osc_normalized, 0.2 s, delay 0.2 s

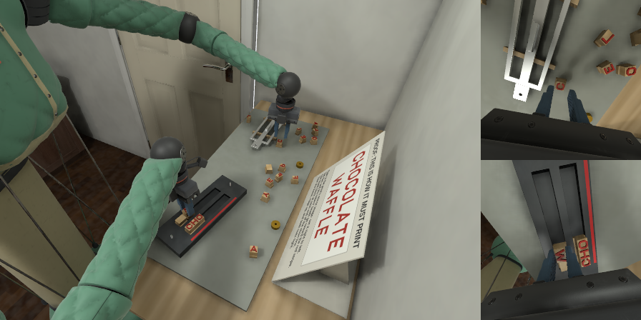R 519 -55 55, 12 -8 -99, 80 -58 15, 19. L 822 316 71, 0 0 -100, 96 -29 0, 28. Base. Camera 697 -543 709, -3 74 -67, 100 5 1

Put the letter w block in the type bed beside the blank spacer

[0.007, -0.015, -0.026, 0.078, 0.088, -0.001, 0.76, 0.000, 0.000, 0.000, 0.000, 0.000, 0.000, 0.49, 0.000, 0.000, 0.000]
